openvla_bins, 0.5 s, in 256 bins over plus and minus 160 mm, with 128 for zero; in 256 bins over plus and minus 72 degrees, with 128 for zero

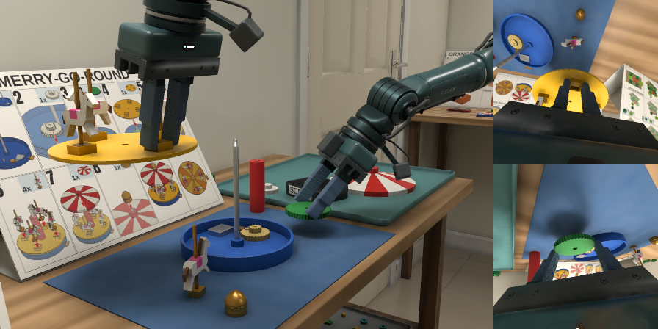R 100 62 836, -62 78 8, 13 20 -97, 68. L -98 -33 587, -18 91 36, -61 18 -77, 22. Base. Camera 293, -1 -98 -22

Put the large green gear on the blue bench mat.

128 149 133 128 128 128 134 128 128 128 128 128 128 1 128 128 128
